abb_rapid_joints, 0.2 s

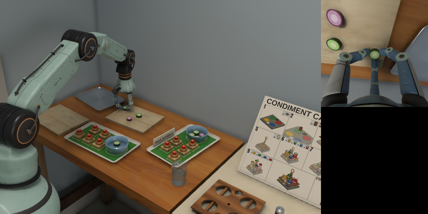R joints -11 51 61 -2 58 -58, 615 119 830, 0 0 -100, 36 93 0, 25, tips 0 -21 147, 19 11 147, -16 10 148. Torso joints 236. Base. Camera -535 -900 1663, 72 51 -48, 59 -81 3
MoveAbsJ [-10.5,51.4,60.8,-2.1,58.4,-57.5], vmax, fine, tool0;
g_MoveTo 25.2;
Set_thumb [0.0,-21.4,147.1];
Set_index [19.0,11.1,147.4];
Set_middle [-15.8,9.5,147.6];
Set_torso [236.4];
Set_base [0.0,0.0,0.0];

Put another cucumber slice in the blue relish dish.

MoveAbsJ [-10.6,51.4,60.8,-2.1,58.4,-57.5], vmax, fine, tool0;
g_MoveTo 7.9;
Set_thumb [0.0,-13.1,143.6];
Set_index [6.8,4.0,142.3];
Set_middle [-7.4,4.0,142.5];
